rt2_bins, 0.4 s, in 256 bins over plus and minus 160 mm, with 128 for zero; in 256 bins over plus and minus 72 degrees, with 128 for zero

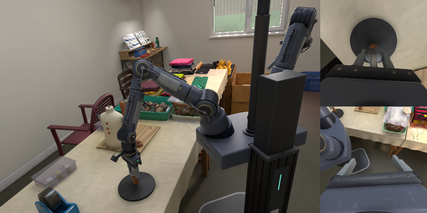R 280 -382 407, 23 65 -73, 94 -33 0, 110. L 86 597 90, 0 0 -100, 92 39 0, 47. Base. Camera -765 636 816, 88 -22 -41, -29 -95 -11

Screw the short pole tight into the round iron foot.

0 128 128 128 128 128 128 0 128 128 128 128 128 84 169 128 128 128
